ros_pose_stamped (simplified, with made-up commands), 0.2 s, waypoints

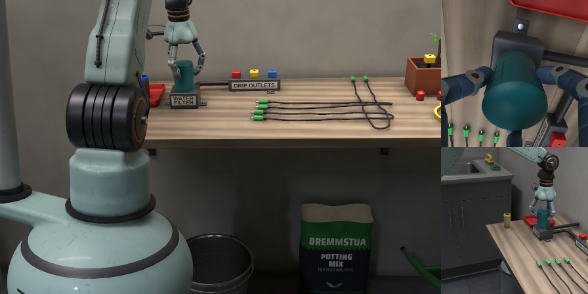R 521 166 103, 1 0 -100, 100 3 1, 51, tips 0 -33 146, 29 16 146, -29 17 146. Camera -715 -557 582, 80 40 -45, 43 -90 -4
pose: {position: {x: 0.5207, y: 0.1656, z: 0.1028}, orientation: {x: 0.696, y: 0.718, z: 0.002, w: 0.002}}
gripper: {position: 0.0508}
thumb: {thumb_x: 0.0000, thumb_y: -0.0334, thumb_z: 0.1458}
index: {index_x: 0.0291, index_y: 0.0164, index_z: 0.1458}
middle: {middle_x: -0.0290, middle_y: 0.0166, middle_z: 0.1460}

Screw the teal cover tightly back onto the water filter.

pose: {position: {x: 0.5215, y: 0.1665, z: 0.1020}, orientation: {x: 0.932, y: 0.364, z: 0.002, w: 0.001}}
gripper: {position: 0.0360}
thumb: {thumb_x: 0.0000, thumb_y: -0.0050, thumb_z: 0.1334}
index: {index_x: -0.0060, index_y: -0.0027, index_z: 0.1258}
middle: {middle_x: 0.0053, middle_y: -0.0038, middle_z: 0.1259}
